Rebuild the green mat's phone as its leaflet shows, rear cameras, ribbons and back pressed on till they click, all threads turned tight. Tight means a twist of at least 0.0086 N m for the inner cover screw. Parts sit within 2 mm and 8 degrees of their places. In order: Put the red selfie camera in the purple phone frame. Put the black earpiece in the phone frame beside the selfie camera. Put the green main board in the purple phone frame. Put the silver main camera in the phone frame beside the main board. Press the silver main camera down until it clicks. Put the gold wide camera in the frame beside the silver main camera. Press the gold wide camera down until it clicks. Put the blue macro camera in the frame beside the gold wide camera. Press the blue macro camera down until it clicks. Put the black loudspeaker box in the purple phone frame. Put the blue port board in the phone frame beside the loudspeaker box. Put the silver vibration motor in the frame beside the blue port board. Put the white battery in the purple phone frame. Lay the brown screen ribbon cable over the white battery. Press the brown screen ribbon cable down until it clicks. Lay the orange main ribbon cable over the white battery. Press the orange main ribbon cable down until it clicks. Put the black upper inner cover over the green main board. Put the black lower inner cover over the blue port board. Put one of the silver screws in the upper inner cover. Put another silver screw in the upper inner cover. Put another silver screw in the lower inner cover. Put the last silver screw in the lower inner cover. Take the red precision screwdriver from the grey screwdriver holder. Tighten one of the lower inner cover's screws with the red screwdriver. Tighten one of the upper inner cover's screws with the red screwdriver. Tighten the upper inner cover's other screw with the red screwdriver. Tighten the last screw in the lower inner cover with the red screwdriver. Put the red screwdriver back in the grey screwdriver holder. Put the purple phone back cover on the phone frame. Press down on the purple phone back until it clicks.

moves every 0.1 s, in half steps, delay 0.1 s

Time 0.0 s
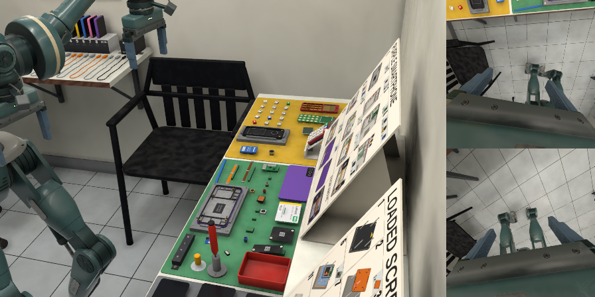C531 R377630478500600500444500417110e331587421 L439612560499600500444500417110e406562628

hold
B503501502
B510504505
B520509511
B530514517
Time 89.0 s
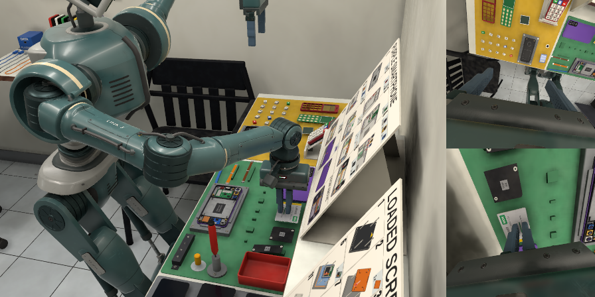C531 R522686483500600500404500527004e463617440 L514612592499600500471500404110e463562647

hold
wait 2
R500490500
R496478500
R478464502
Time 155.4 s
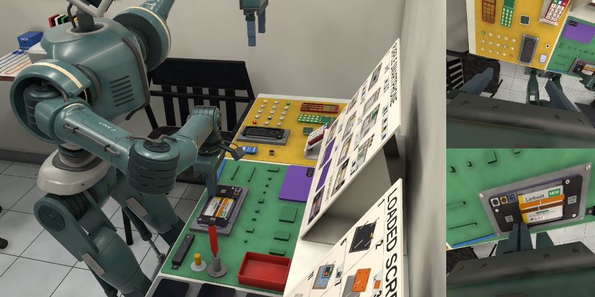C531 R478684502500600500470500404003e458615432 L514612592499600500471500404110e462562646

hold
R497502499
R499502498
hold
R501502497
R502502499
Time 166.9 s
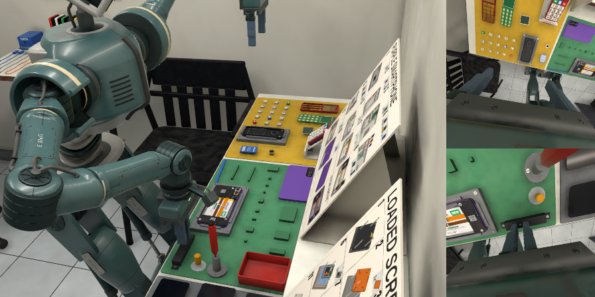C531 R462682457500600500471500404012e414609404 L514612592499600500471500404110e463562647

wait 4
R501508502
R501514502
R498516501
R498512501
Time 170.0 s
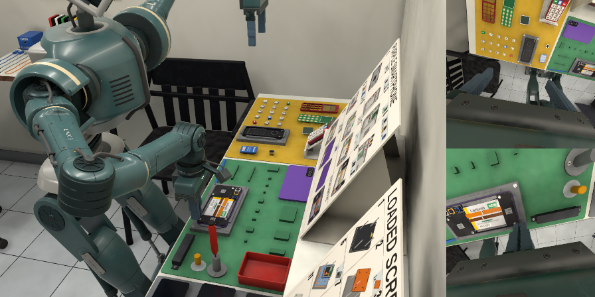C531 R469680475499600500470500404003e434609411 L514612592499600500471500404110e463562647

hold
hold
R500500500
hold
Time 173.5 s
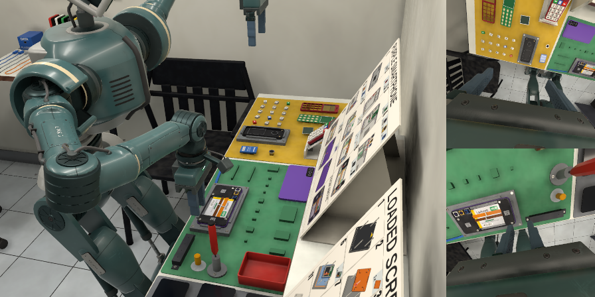C531 R471670468500600500471500404028e427605408 L514612592499600500471500404110e463562647

R507500410
R507500421
R506502436
R505506450
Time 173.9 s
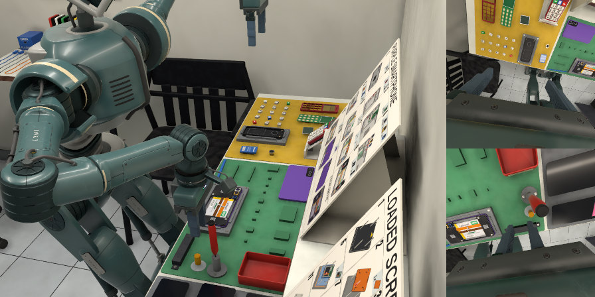C531 R472669448500600501471501404028e413605403 L514612592499600500471500404110e463562647

R503510470
R502512485
hold
hold
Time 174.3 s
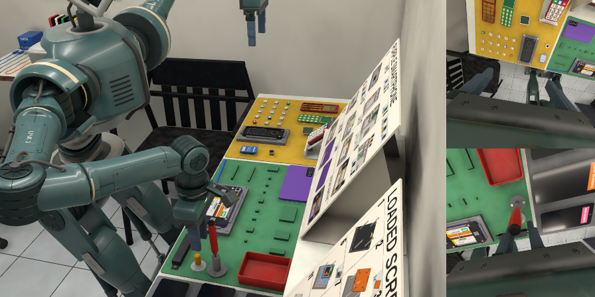C531 R472671441500600500471500404028e409605403 L514612592499600500471500404110e463562647

hold
hold
R500500500
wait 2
R506500499e507494500
R514502496e513492502
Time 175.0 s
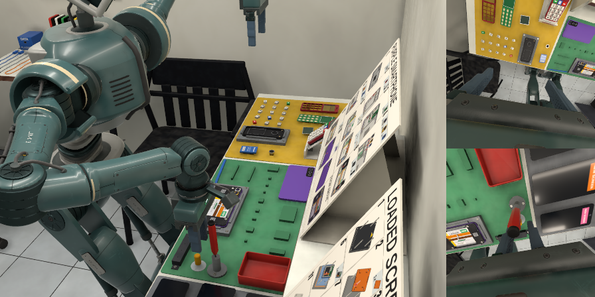C531 R472671441500600500471500404028e409605403 L514612592499600500471500404110e463562647

R525502495
R528502493
R526502494
R520502495
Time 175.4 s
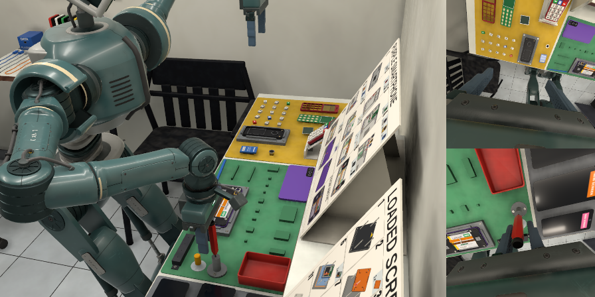C531 R477672440500600500471500404028e413604403 L514612592499600500471500404110e463562647

R514500496
R510500497
hold
hold
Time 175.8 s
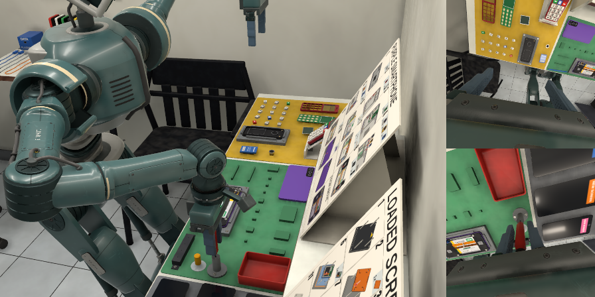C531 R480672438500600500470500404028e416604404 L514612592499600500471500404110e463562647

hold
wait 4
R500500500500500500472
hold
hold
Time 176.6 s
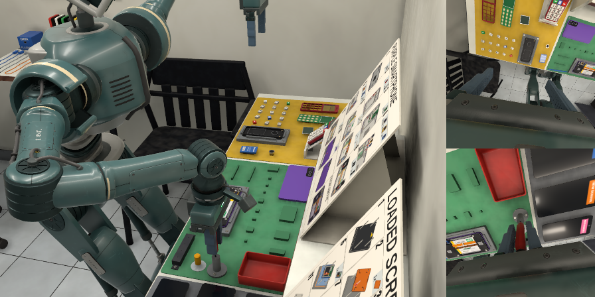C531 R480672438500600500471500404018e416604404 L514612592499600500471500404110e463562647

hold
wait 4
R500488500
R500470500
R501444502
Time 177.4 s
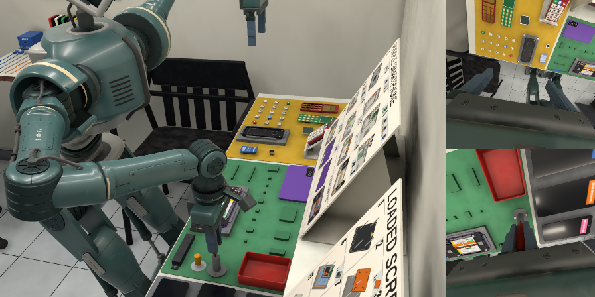C531 R480671438500600500471500404014e416604404 L514612592499600500471500404110e463562647

R502430511
R504450546
R510482587501496502500
R515504607501470502500e573492524
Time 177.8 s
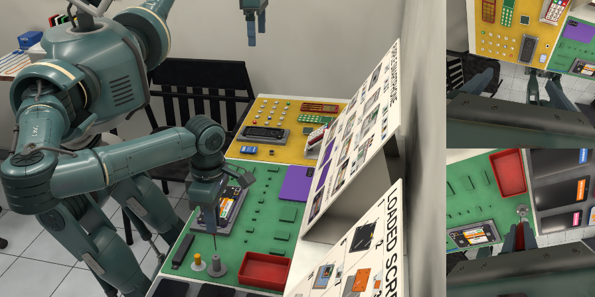C531 R481659442500600500470500404014e417601404 L514612592499600500471500404110e463562646

R514512608502442499500e578496533
R510514599502428499500e572500534
R509518585502426499500e565508535
R508518568502428499500e551510530
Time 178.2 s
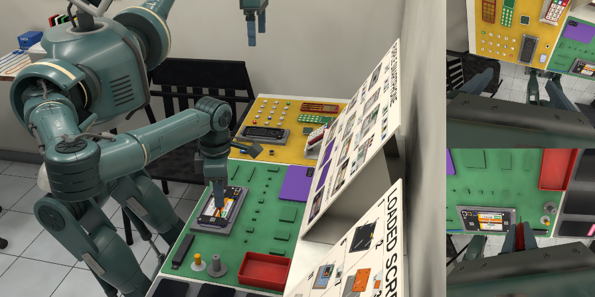C531 R484661464500600500505500400014e433600411 L514612592499600500471500404110e463562647

R506518552502430499500e538510524
R504518530502444499500e524508516
R502516511500464500500e510504508
R500510500500482500500
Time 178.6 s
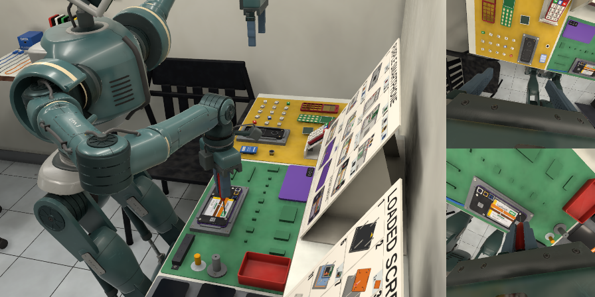C531 R485665476500600501552501415014e442602416 L514612592499600500471500404110e463562647

R500504500
hold
hold
hold
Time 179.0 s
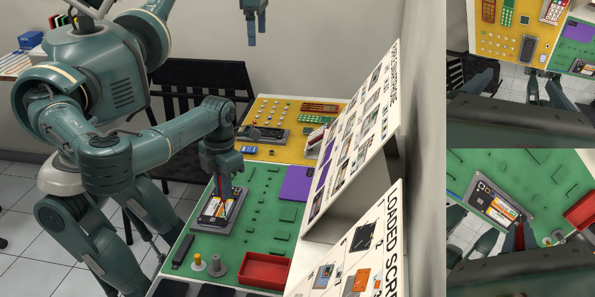C531 R486666476500600501559501419014e442602416 L514612592499600500471500404110e462563646

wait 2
R500500500500498500500
R500502500500494500500
R500506500500492500500
R500508500500490500500
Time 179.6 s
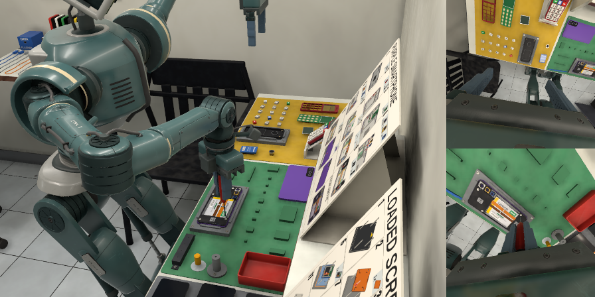C531 R486667476500600501560501420014e442603416 L514612592499600500471500404110e462563646

R502506499500490500500
R502504499500490500500
R500504500
R500504500500504500500
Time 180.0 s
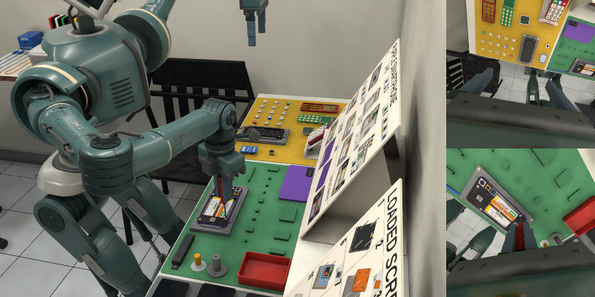C531 R486668476500600501566501425014e442603416 L514612592499600500471500404110e462563646

R500504500500544500500
R500502500500586500500
R500502500500610500500
R500502500500614500500e501498502
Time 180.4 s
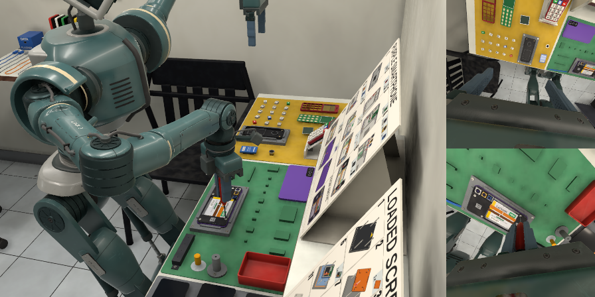C531 R486668476500600501541501409014e442604416 L514612592499600500471500404110e462563646

R500502500500614500500
R500502500498614501500
R500502500500612500500
R500502500500612500500
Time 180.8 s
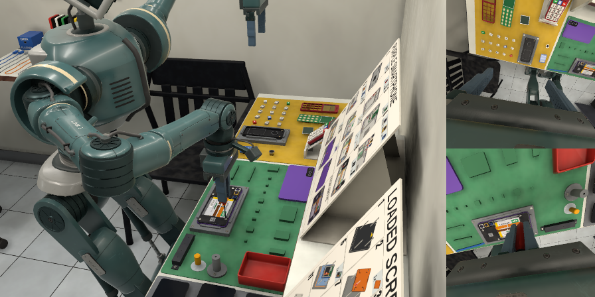C531 R486668476500600500459500409014e442604416 L514612592499600500471500404110e462563646

R500502500500614500500e501498502
R500502500500612500500
R500502500500612500500
R500502500500612500500
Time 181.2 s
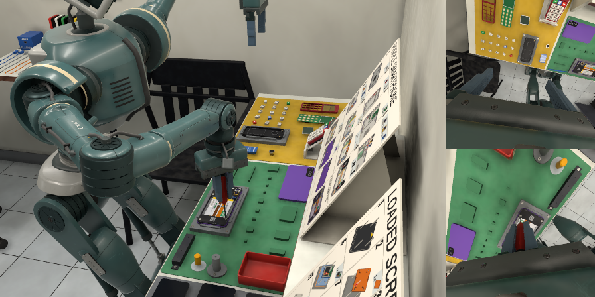C531 R486668476500600500405500469014e442604416 L514612592499600500471500404110e462563646

R500502500500614500500e501502502
R500502500500612500500
R500502500500612500500
R500502500500612500500e500500500 Le499500498
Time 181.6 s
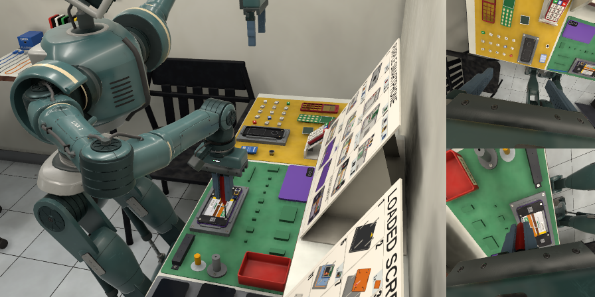C531 R486668476500600500413500549014e442604416 L514612592499600500471500404110e462563646

R500502500500614500500
R500502500500612500500
R500502500500612500500
R500502500501612502500e502500499
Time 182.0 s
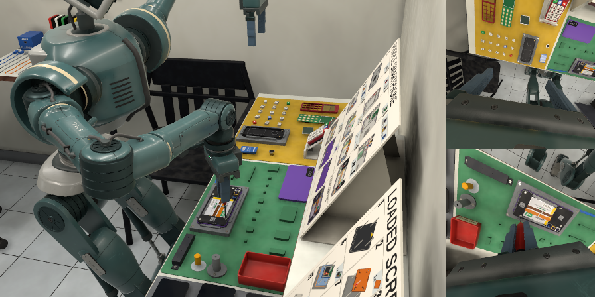C531 R486668476500600500477500597014e442605416 L514612592499600500471500404110e462563646

R500502500501612502500
R500502500498614501500
R500502500498612501500
R500502500500612500500e502500499
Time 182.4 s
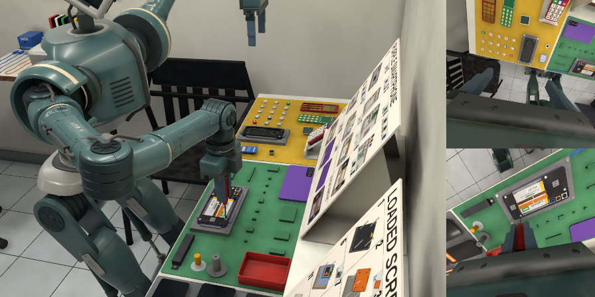C531 R486668476500600500557500582014e442605416 L514612592499600500471500404110e462563646

R500502500500612500500
R500502500500612500500
R500502500500612500500
R500502500500604500500e502498499
